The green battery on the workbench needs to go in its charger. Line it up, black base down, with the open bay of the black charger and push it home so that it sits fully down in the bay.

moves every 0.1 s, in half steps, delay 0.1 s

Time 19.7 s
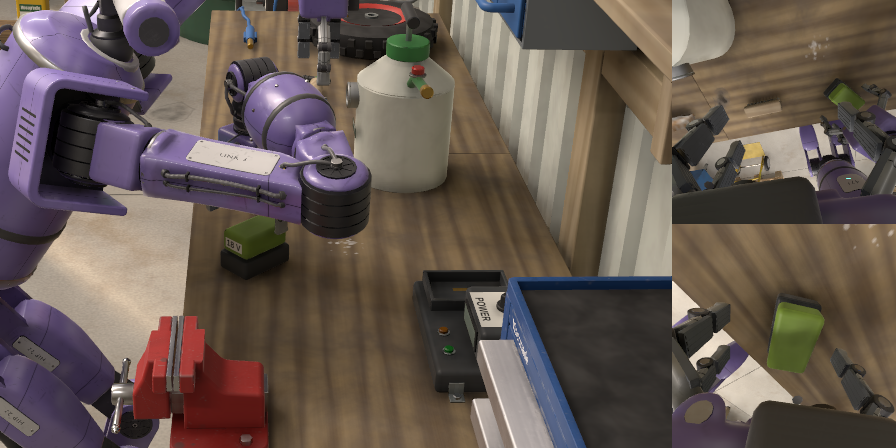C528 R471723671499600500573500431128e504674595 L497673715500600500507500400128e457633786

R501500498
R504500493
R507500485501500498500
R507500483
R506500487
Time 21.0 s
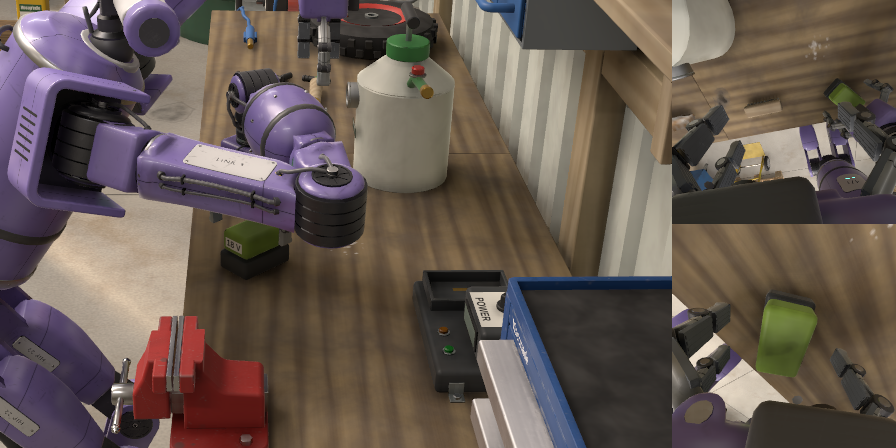C528 R472728668500600500573500432128e502676590 L498673715500600500507500400128e458634786

R500504500500500500460
R500500500500500500460
R500500500500500500460
R500500500500500500460
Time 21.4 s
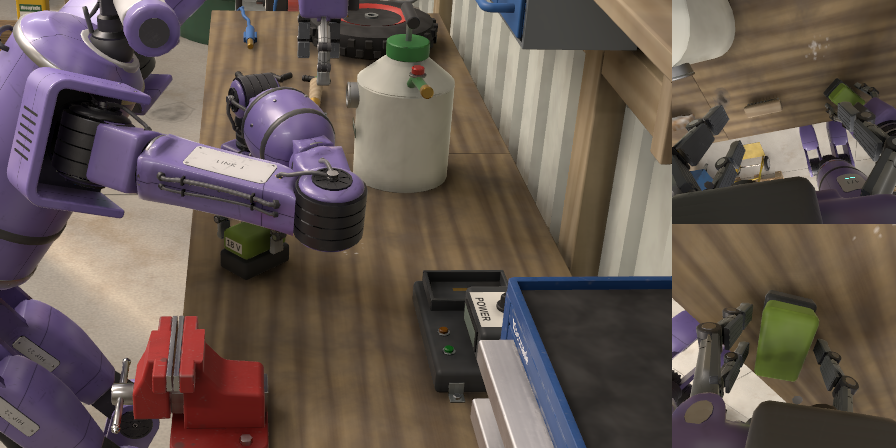C528 R472729668500600500573500432088e502677590 L497673715500600500507500400128e458634786

R500500500500500500460
R500500500500500500460
R500498500500500500460
R500498500500500500490
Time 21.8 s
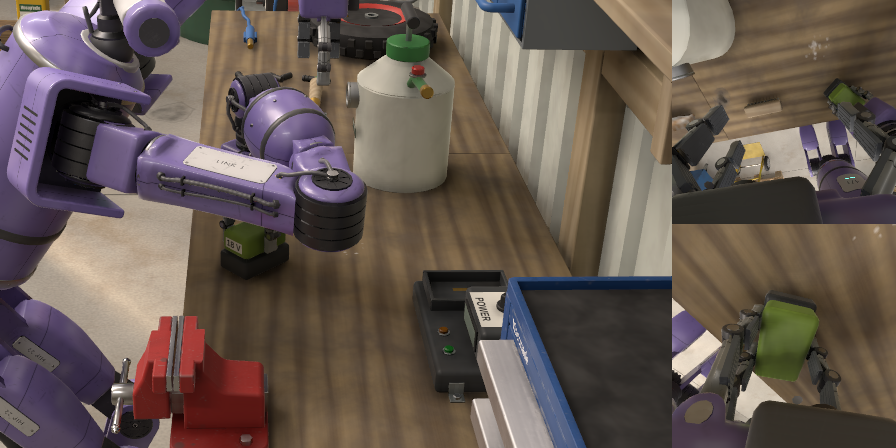C528 R472729668500600500573500432060e502677590 L497673715500600500507500400128e458634786

R500498500500500500490
R500498500500500500490
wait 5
R500480500
R504458499
R519440493500504500500
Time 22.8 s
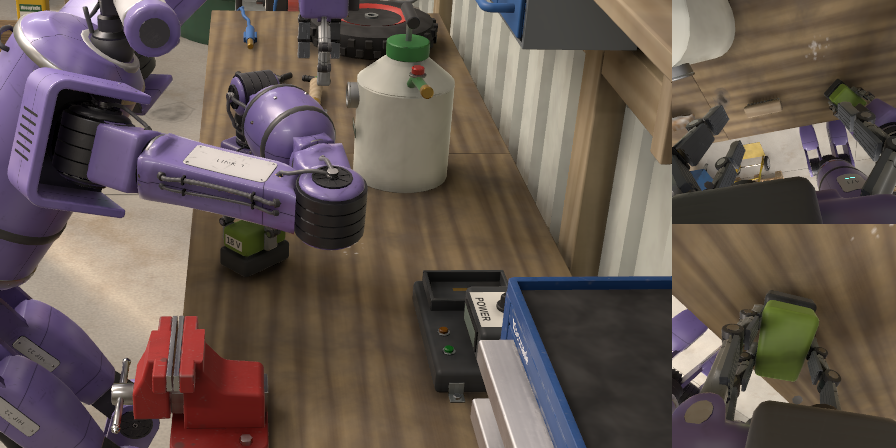C528 R472726668500600500573500432060e502676590 L498673715500600500507500400128e458634786

R536430486500510500500
R558442476500516500500
R579464467498520499500
R589480460498524499500
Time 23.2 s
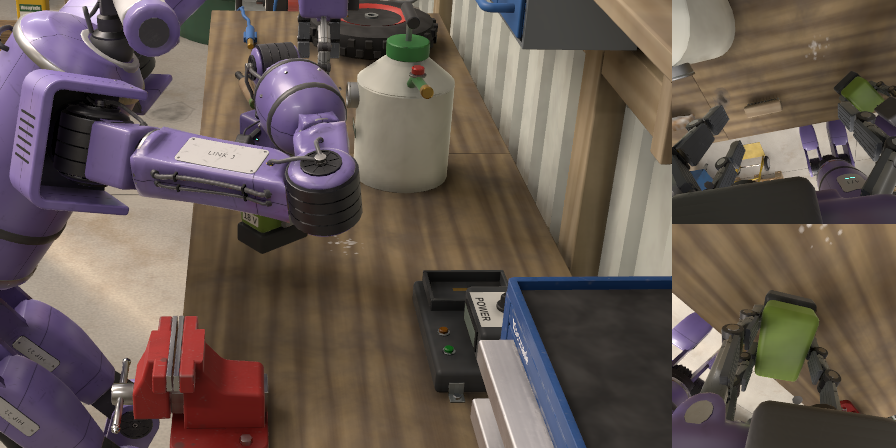C528 R482714664500600500567500425060e500668584 L497673715500600500507500400128e457634786

R591486461501526498500e473488450
R591488461501528498500e475488457
R591486461499528498500e483490474
R593486463499528498500e487494479
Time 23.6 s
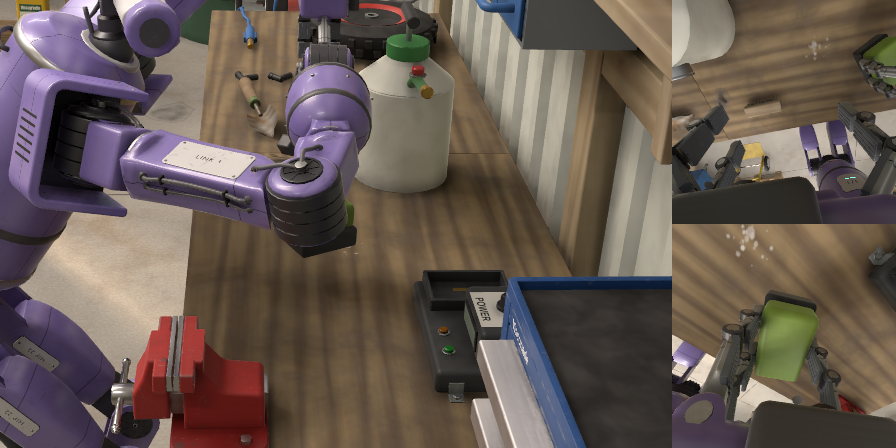C528 R503711655499600500550500414060e495666574 L498672715500600500507500400128e457634786

R591488463500530500500e489492482
R591486461500530500500e493492489
R591486461499528498500e497492497
R593490461499526498500
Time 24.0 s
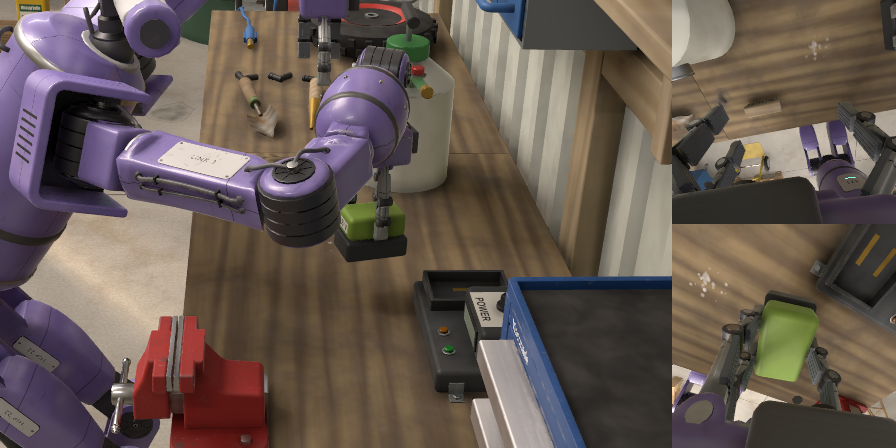C528 R523709647499600500530501405060e492664570 L498673715500600500507500400128e458634786

R593494463499524498500
R593498463499522498500
R591496463499520498500
R584500465499514498500
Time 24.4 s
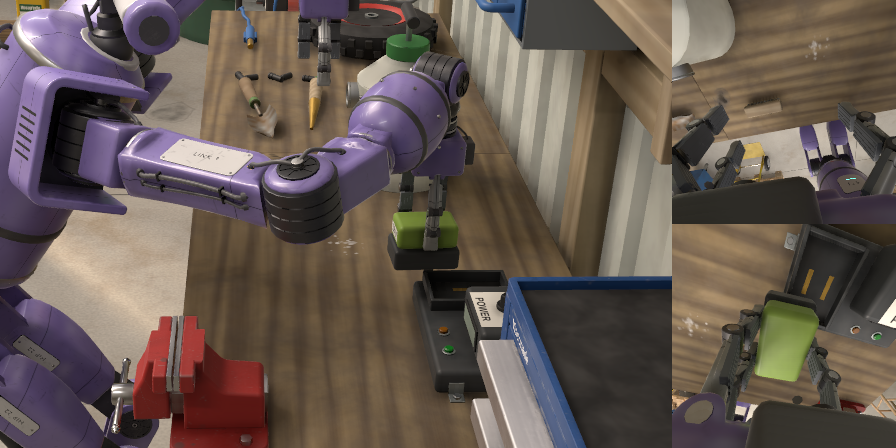C528 R544708638499600500512500401060e493664572 L498673715500600500507500400128e457633786

R574504470
R554504479501502498500
R535500488
R516498496
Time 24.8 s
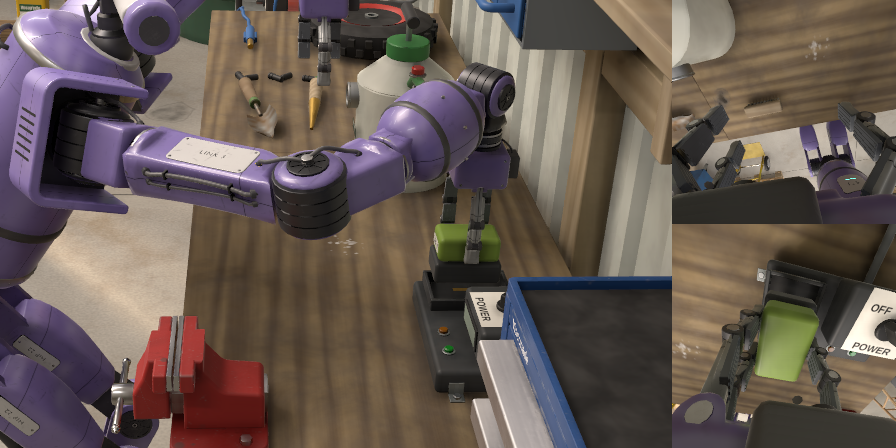C528 R558710632499600500507500400060e496665576 L498673715500600500507500400128e457633786

R504496501
hold
hold
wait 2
R498496501
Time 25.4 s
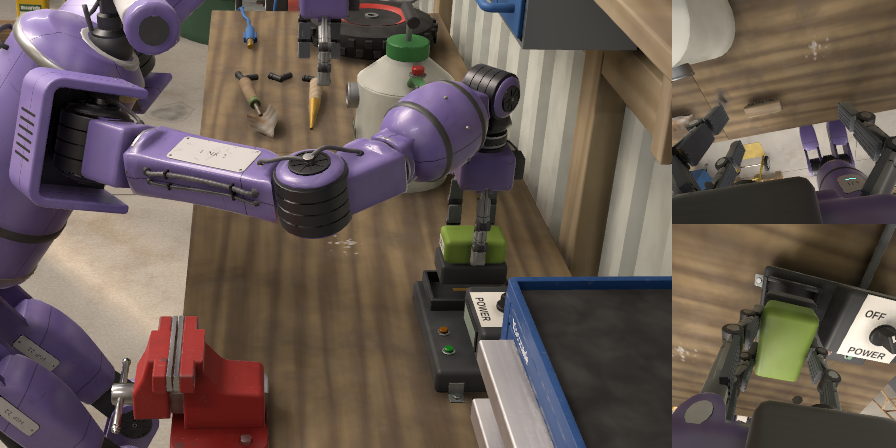C528 R559710631500600500507500400060e497665577 L498673715500600500507500400128e457633786

hold
hold
hold
R499504498
R499512498
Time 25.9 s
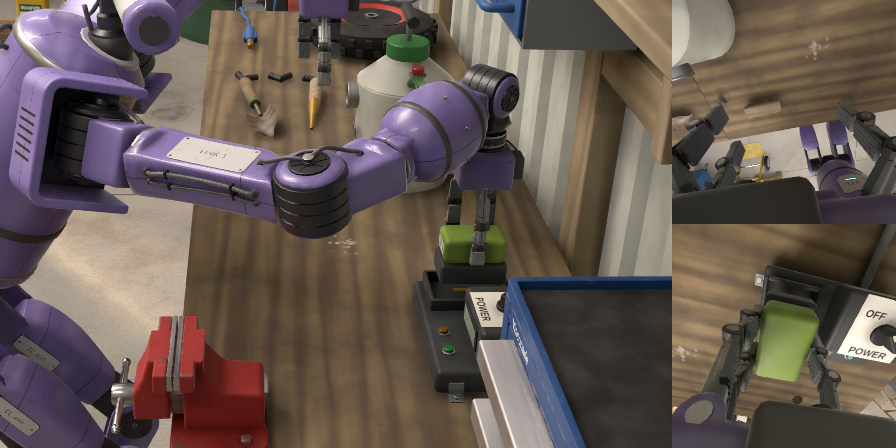C528 R559710631500600500507500400060e497665577 L498673715500600500507500400128e457633786

R499522498
R501526498
R500526500
R499518502
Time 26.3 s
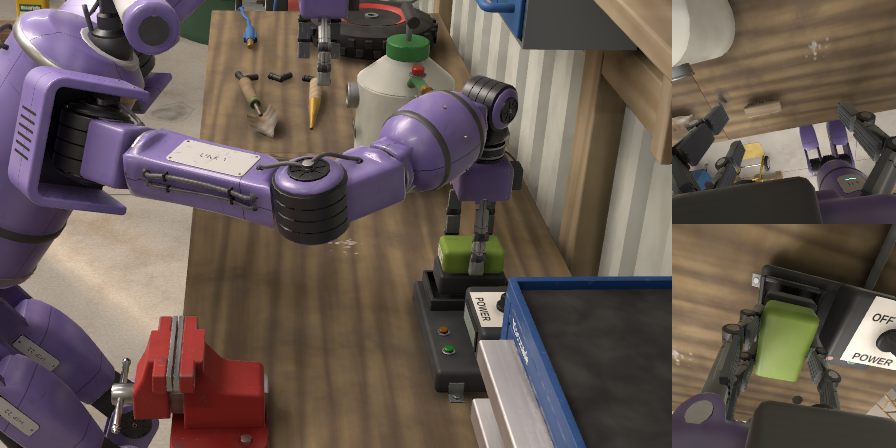C528 R559715631500600500507500400060e496667576 L498673715500600500507500400128e457633786

R498514499
R498512499
R498512499
R500514500
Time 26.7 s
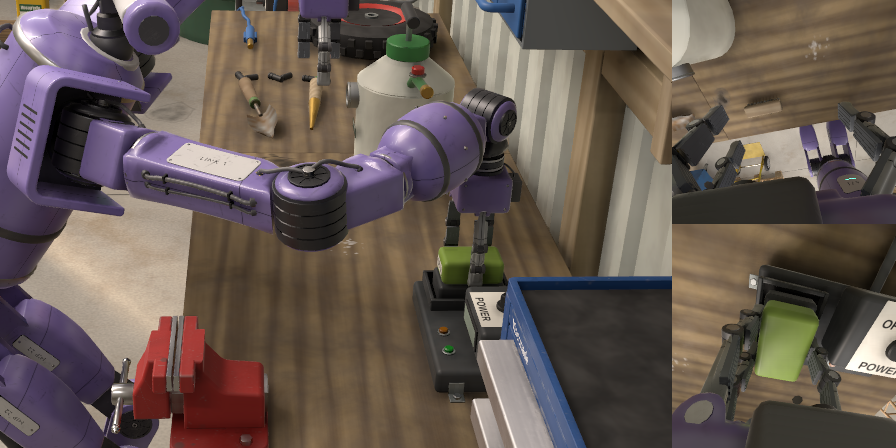C528 R559719631500600500507500400060e496669576 L498673715500600500507500400128e457633786

hold
hold
hold
R500510500500500500526
R500502500
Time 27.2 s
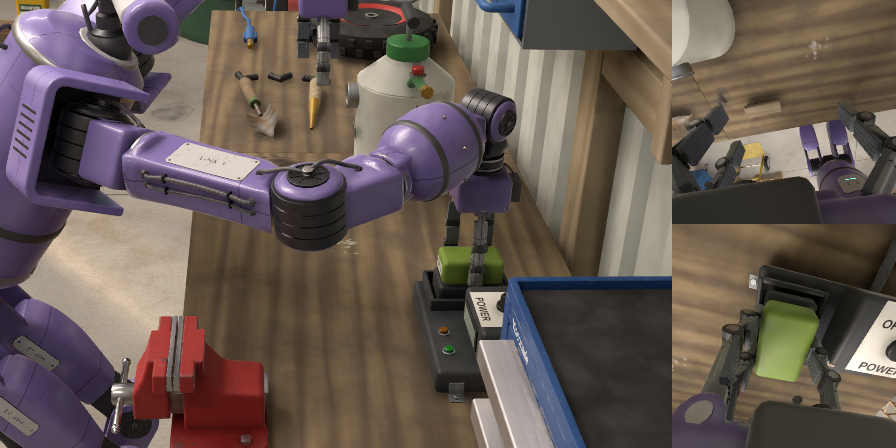C528 R559719631500600500507500400060e496669576 L497673715500600500507500400128e457633786

R500500500
hold
hold
R498498499
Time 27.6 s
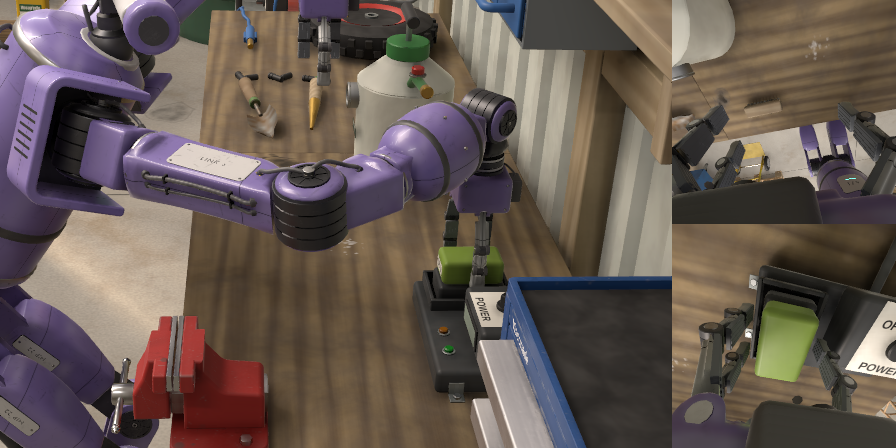C528 R559719631500600500507500400086e496669576 L498673715500600500507500400128e457633786

R500486500
R500466500
R500444500
R500428500
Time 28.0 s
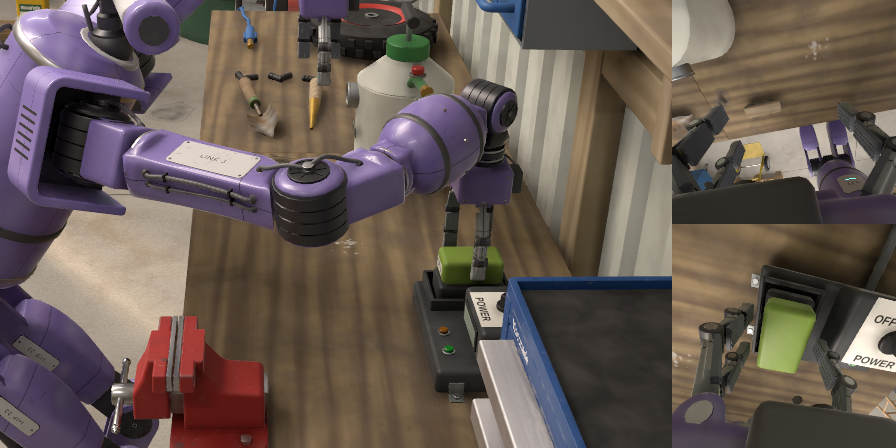C528 R559714631500600500507500400086e496667576 L498673715500600500507500400128e457633786

R500424500
R499432502e502458509
R499450502e502456509
R500466500e499470504
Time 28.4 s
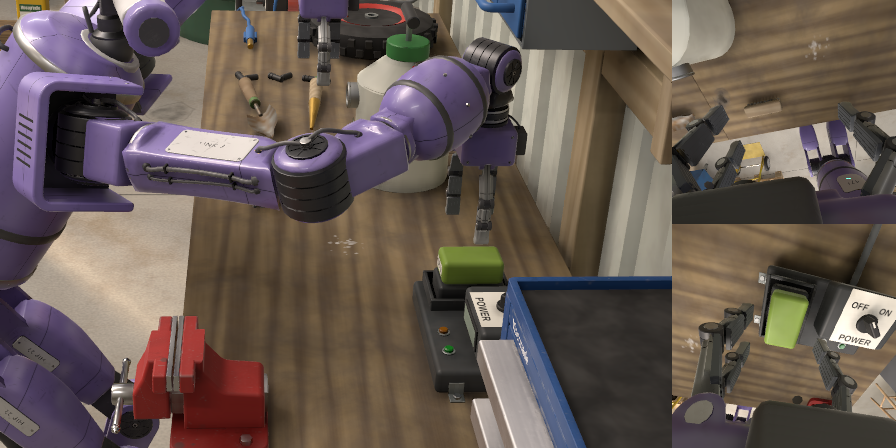C528 R559699631500600500507500400086e497659578 L498673715500600500507500400128e458634786

R501482498e499484502
R501498498e499498502
Re499498502
hold
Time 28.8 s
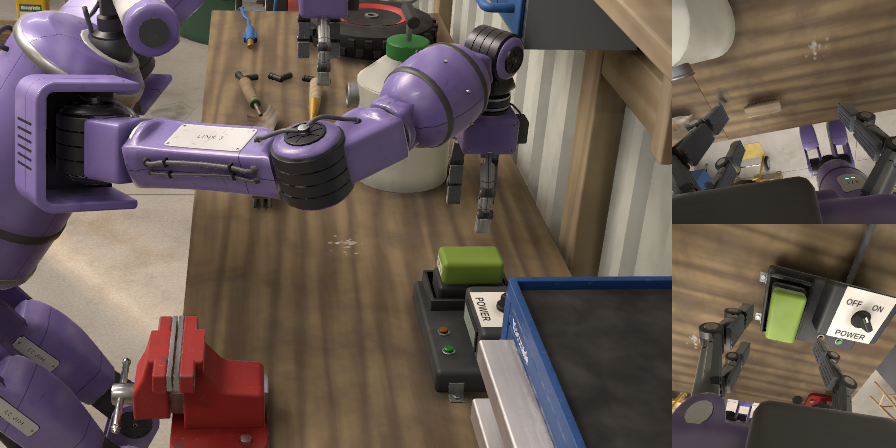C528 R559695631500600500507500400086e496655579 L497673715500600500507500400128e458634786

hold
hold
hold
hold
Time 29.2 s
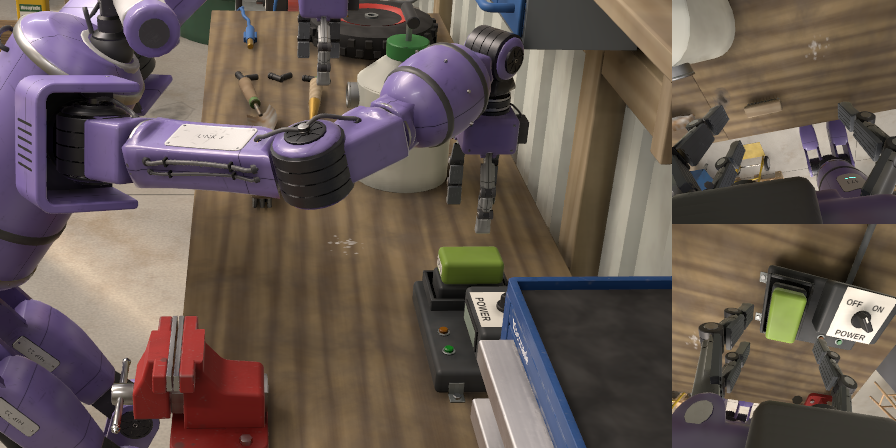C528 R559695631500600500507500400086e496655579 L497672715500600500507500400128e458634786

hold
hold
hold
hold
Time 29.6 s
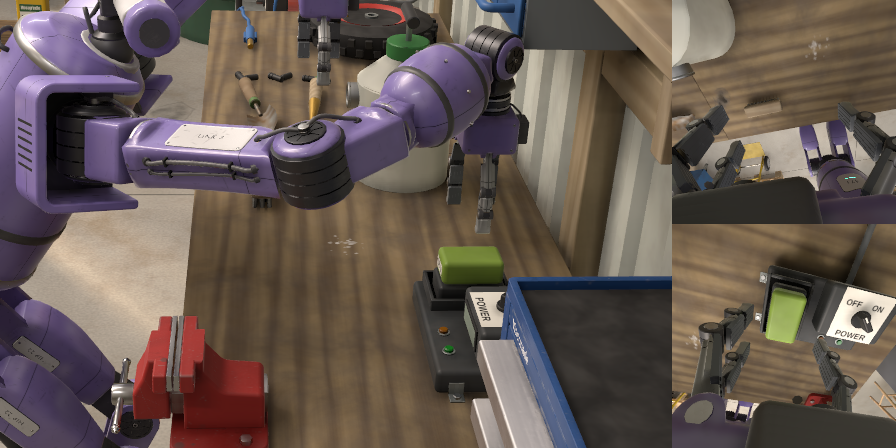C528 R559695631500600500507500400086e496655579 L497673715500600500507500400128e458634786

done
